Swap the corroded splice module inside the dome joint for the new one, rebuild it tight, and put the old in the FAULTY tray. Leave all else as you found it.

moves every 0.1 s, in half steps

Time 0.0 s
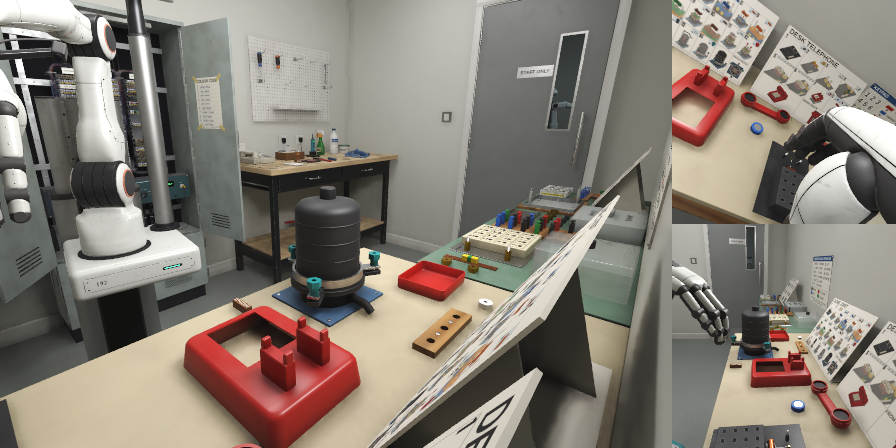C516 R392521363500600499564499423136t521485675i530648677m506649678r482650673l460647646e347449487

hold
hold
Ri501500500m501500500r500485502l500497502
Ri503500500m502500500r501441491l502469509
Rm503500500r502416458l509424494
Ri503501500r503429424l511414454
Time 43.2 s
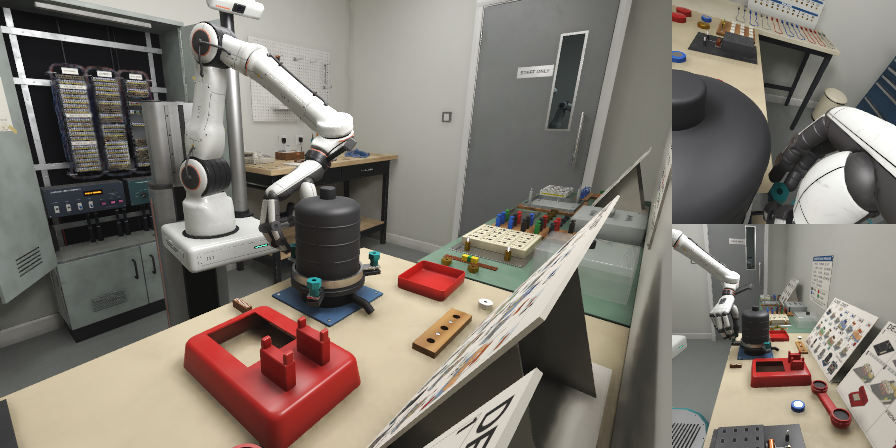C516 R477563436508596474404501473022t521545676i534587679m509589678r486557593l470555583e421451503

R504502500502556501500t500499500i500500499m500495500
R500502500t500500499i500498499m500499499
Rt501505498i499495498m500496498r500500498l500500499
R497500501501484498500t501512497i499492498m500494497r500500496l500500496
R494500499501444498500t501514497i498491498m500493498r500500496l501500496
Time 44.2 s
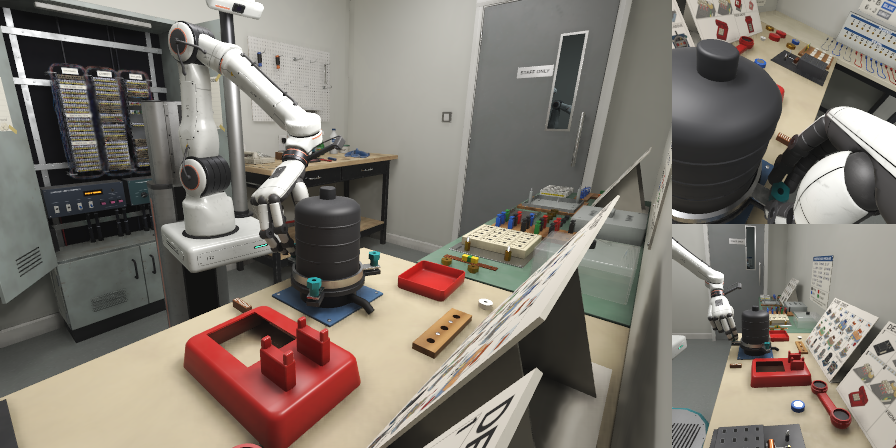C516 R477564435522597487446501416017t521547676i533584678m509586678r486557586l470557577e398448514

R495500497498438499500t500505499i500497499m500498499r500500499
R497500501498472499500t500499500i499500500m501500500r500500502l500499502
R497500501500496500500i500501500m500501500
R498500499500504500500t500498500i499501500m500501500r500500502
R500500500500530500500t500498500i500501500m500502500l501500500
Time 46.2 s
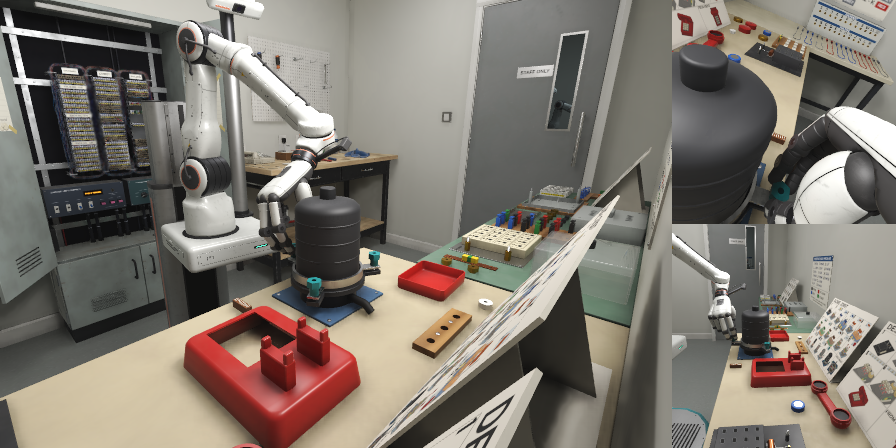C516 R477564435519597483432501427016t522548676i534585678m508585677r486557587l470556578e404448511

R493500496498410499500t500512496m500495498r500500497
R495500497498438499500t500505498i499497499m500498499r500500499
R496500498498474499500t500499500i500501500m500501500r500500502l501499502
R498500499t500499500
Rt500498500i500502499m500502500r500500502
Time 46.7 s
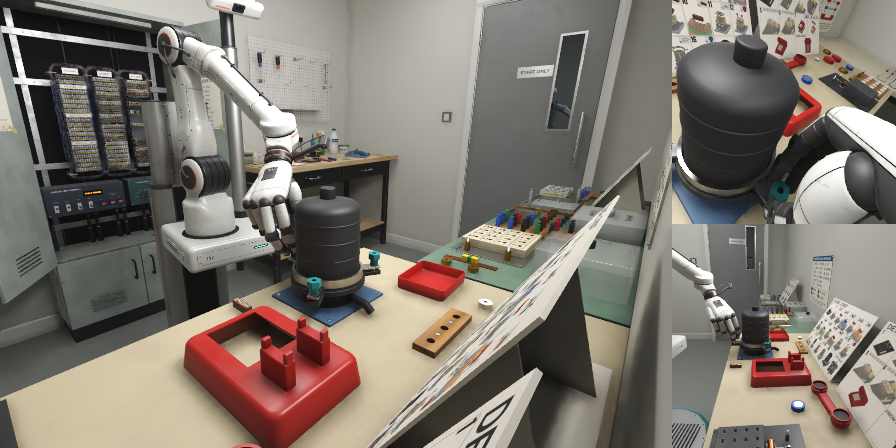C516 R476563435525597493472500404019t523546676i534586679m508586678r486557586l470556578e390449520

Rt500498500i499502499m500502500
Rt500496500i499504500m500504500
Rt499496500i499506500m500505500r500500503l500500502
hold
R500498500501524503500i500502500r499501504l500499505
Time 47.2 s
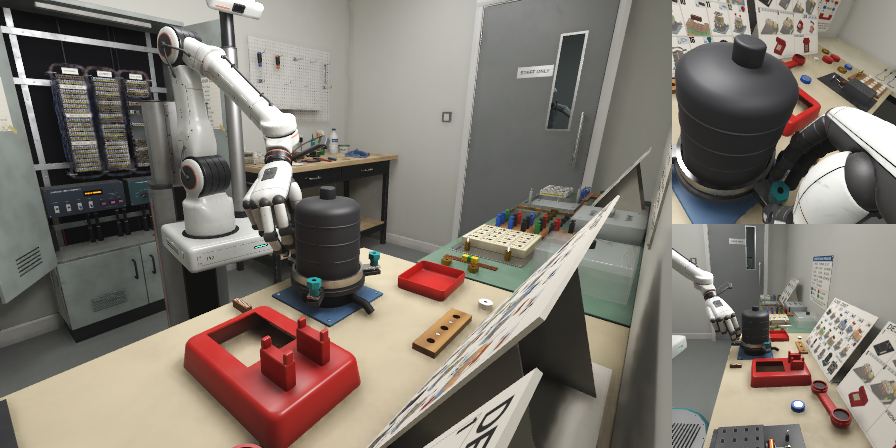C516 R476564435525597492472500404029t522542676i533592678m508592677r486557589l470556580e390449519

R504498502503556506500r499500503l500500502
R508498502506572510500m501500500r500500503l500500503
R507500499509576512500i500499500r500500502
R508500498515578515500t500504500i500495500m500496500l501500502
R508502498519576515500r500500501
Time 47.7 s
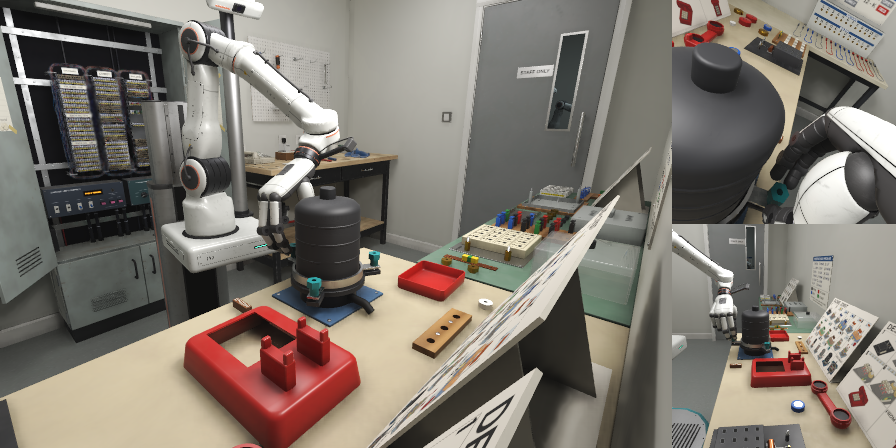C516 R477563435510599488420500440028t522542676i533591678m509592678r486557593l469556584e413449507

R505502498517554511500i500495500m500496500
Rt500503500i500495500m500496500
Ri500499500m500496501
R497500501501498498500t499503500i500500499m500501500
R497500501501472498500t499499500i500497499m500500499
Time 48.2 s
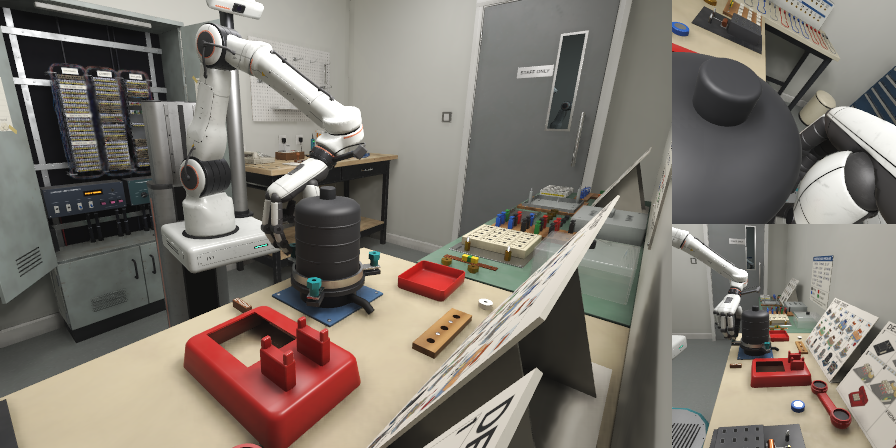C516 R477564435503600494408500460019t522546676i534588678m509587678r486557594l470556585e423452501

R496500500500438500500t500504499i499494499m500497498r500500498l500500498
R496498500498420499500t501509497i499491498m500493498r500500496l500500496
R496496500499416497500t501514496i499492498m500493498r500500496l501500496
R497496501501438498500r500500496l501501496
R497498501498474499500r500500496l501501496
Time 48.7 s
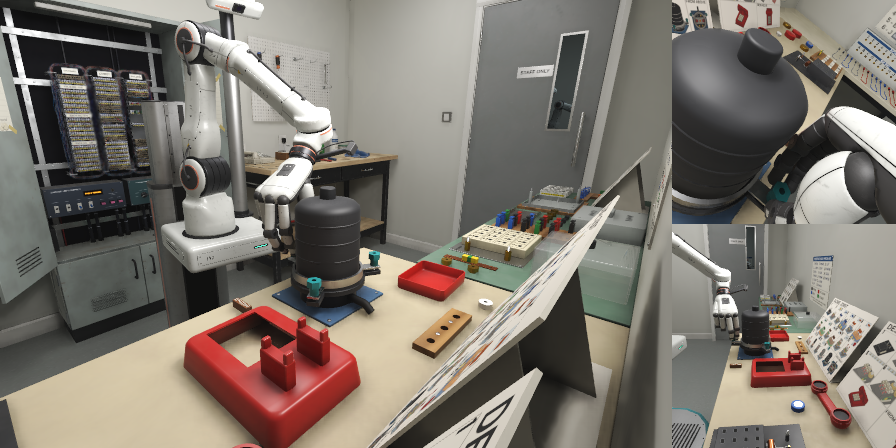C516 R477563435506600497450501413016t521547676i534584678m509586677r486557589l470556580e406448510

Ri498493498m500494498r500500496
Rr500501496l500501497
Rt501509498i499495499m500495499r500501496l500501497
R499492502t502513497i499493498m499494498r499501496l500501497
R499486502t502514496m499493497r499501496l500501497
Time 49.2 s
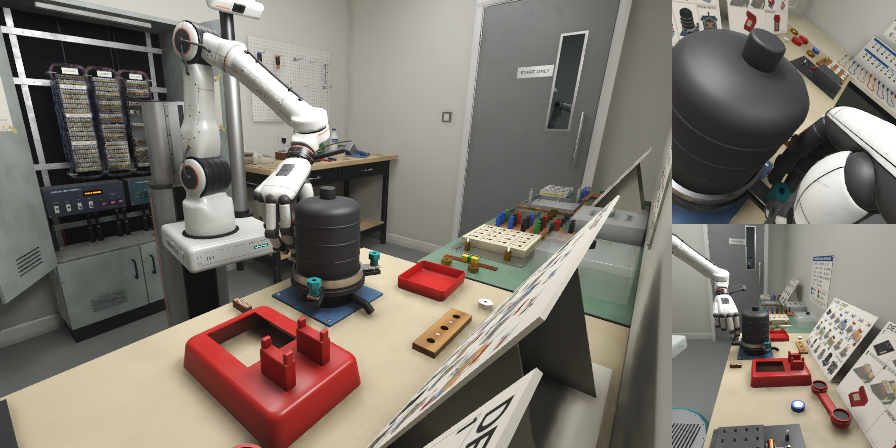C516 R477563435506600496452500412016t521548676i534585678m509586678r486558583l470558575e405448511

R498478499i498492497
R498474499r500502498l500501498
R498478499
hold
Rr499502499
